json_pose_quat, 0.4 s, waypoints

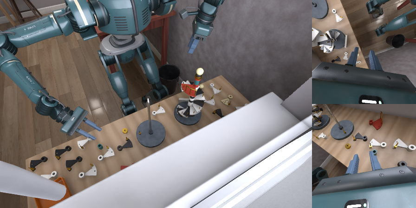R 461 -382 60, 62 49 -61, 61 -79 -1, 32. L 410 130 251, -13 -17 -98, -79 61 -1, 33. Base. Camera 833 -307 677, -49 29 -82, 53 85 -1
{"right": {"position": [0.461, -0.382, 0.060], "rotation": [0.147, -0.851, -0.287, -0.414], "gripper": 0.032}, "left": {"position": [0.410, 0.130, 0.251], "rotation": [0.094, 0.436, -0.893, 0.049], "gripper": 0.033}, "base": [0.000, 0.000, 0.000]}

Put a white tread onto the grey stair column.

{"right": {"position": [0.466, -0.539, 0.062], "rotation": [0.073, -0.904, -0.154, -0.391]}, "left": {"position": [0.416, 0.137, 0.228], "rotation": [0.119, 0.619, -0.770, 0.100]}}
